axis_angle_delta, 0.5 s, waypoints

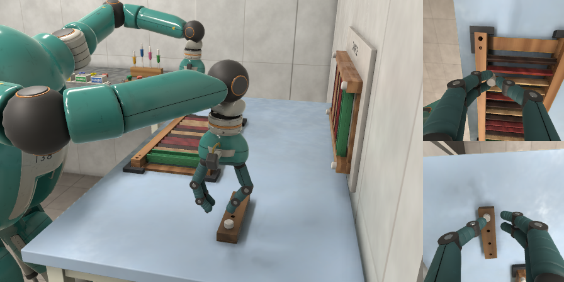R 590 -141 80, -4 0 -100, -100 1 4, 24, tips 0 -21 146, 12 20 146, -12 20 147. L 340 526 94, -5 0 -100, 100 0 -5, 5, tips 0 11 144, 12 -9 146, -12 -12 147. Base. Camera 724 -796 458, -21 91 -35, 97 23 1

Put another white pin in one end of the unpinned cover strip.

right position: 1.7 1.0 -0.7; rotation: -0.21 -0.98 -0.01 0.1; thumb: 0.0 0.0 0.0; index: 0.0 0.0 0.0; middle: 0.0 0.0 0.0
left position: -3.2 6.7 -1.7; rotation: 0.39 0.92 -0.06 0.5; gripper: 0.0; thumb: 0.0 -2.5 -1.4; index: 0.0 2.1 -1.1; middle: 0.0 2.6 -1.3
base: 0.0 0.0 0.0
